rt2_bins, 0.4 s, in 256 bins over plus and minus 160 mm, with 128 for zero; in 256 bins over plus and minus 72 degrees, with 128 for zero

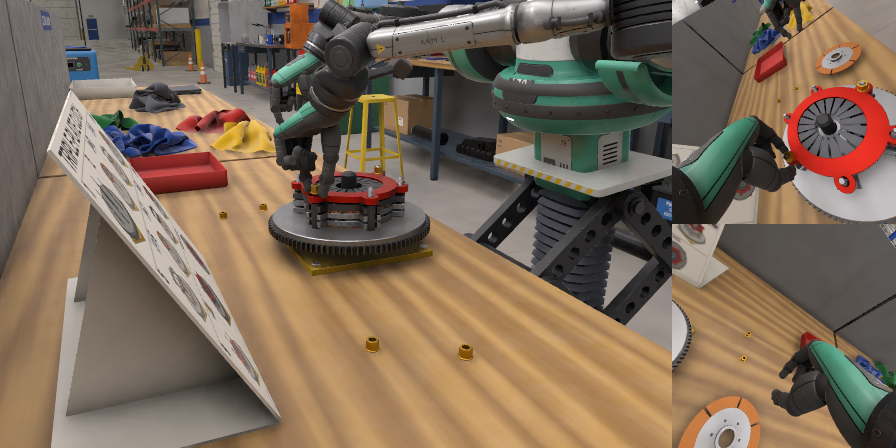R 449 -291 159, -1 1 -100, 99 -17 -1, 10, tips 15 29 125, 15 64 125, 7 44 75, -10 40 67, -22 39 60. L 521 44 119, -1 0 -100, -31 95 0, 9, tips 15 -30 125, 15 -64 125, 7 -43 74, -10 -40 66, -21 -39 59. Base. Camera 797 820 342, -35 -88 -32, -93 37 -1

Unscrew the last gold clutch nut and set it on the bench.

0 128 128 128 127 128 128 229 128 128 128 128 128 128 128 128 128 128 128 128 128 128 128 128 126 128 128 128 53 232 128 128 128 128 128 128 128 128 128 128 128 128 128 128 128 128 128 128
